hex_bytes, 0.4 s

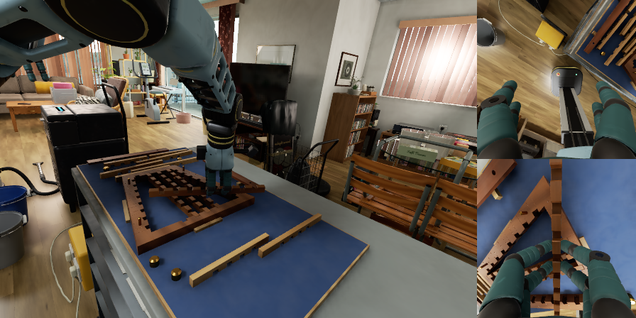R -34 288 540, -4 98 21, 21 21 -96, 6, tips 19 -11 130, 19 12 130, -19 11 130, -19 -11 130. L -645 64 741, 0 100 0, 97 0 -25, 112, tips 19 66 131, 19 -66 131, -19 -66 131, -19 66 131. Base. Camera 372, 3 35 94, 100 -8 0

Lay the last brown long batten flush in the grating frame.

5E277E81D75C8AABA8FFF800800800800800800800800800800800800800800800800800800000800800800800800800800800800800800800800800800
